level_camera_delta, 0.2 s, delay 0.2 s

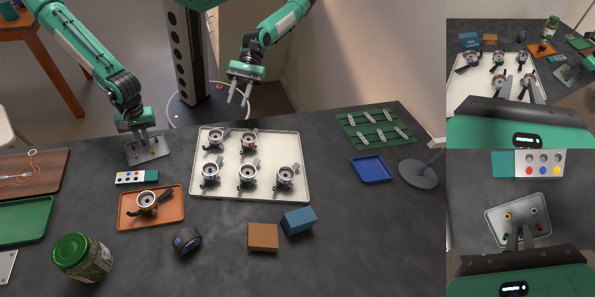R -261 626 508, 4 99 -13, -96 1 -27, 11. L 42 505 571, -31 50 -81, -94 -1 35, 34. Camera 655, 0 79 61, 100 0 0

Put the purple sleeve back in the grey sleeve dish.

R501510500500500500489 L500500500
